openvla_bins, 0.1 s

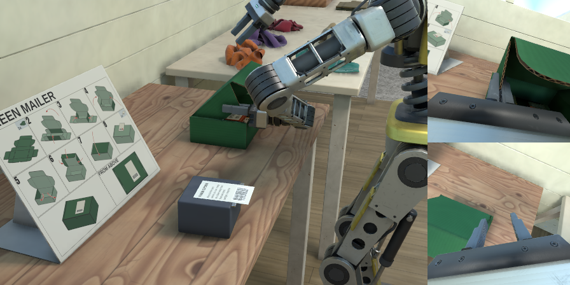R 75 -333 1647, -68 65 34, -22 -63 75, 49. L 37 -96 1461, -96 -12 24, 27 -43 86, 2. Base. Camera 612, 0 -92 -40

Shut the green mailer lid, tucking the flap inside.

129 131 119 133 122 115 113 128 128 128 128 128 128 1 128 128 128
